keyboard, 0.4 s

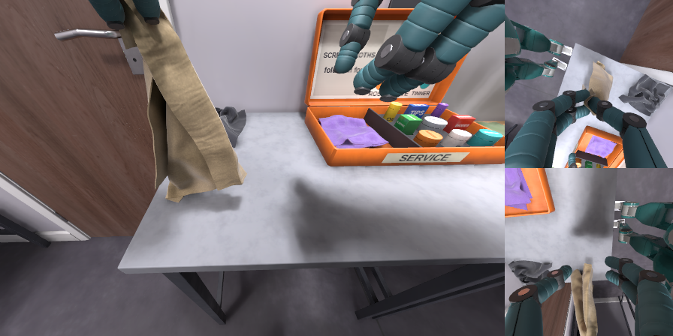R 93 28 162, -25 97 1, -1 0 -100, 48, tips 0 -33 146, 12 31 147, -12 32 147. L -84 -8 161, 0 100 0, -36 0 93, 0, tips 0 7 144, 12 -7 144, -12 -5 142. Base. Head 0 42. Camera 229, 0 67 74, 100 0 0

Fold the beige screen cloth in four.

R> a11 f43 w4 j16 z7
